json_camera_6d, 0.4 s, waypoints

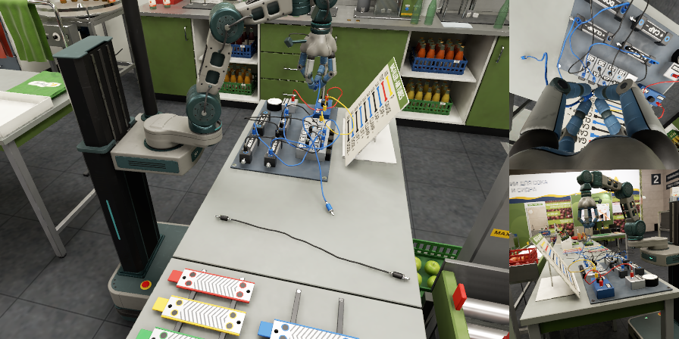R 197 -286 1162, 0 81 59, 56 -49 66, 16, tips 0 -21 156, 14 0 154, 0 14 154, -19 0 156. Base. Camera 1584, -1 -81 -59
{"arm": {"position": [0.197, -0.286, 1.162], "rotation": [-0.826, -0.331, 0.455, 0.563, -0.491, 0.665], "gripper": 0.016, "thumb": [0.000, -0.021, 0.156], "index": [0.014, 0.000, 0.154], "middle": [0.000, 0.014, 0.154], "ring": [-0.019, 0.000, 0.156]}, "base": [0.000, 0.000, 0.000]}

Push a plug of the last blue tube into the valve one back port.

{"arm": {"position": [0.216, -0.297, 1.215], "rotation": [-0.950, -0.203, 0.236, 0.311, -0.587, 0.747], "gripper": 0.011, "thumb": [0.000, -0.016, 0.154], "index": [0.013, 0.000, 0.153], "middle": [0.000, 0.013, 0.153], "ring": [-0.012, -0.002, 0.153]}, "base": [0.000, 0.000, 0.000]}
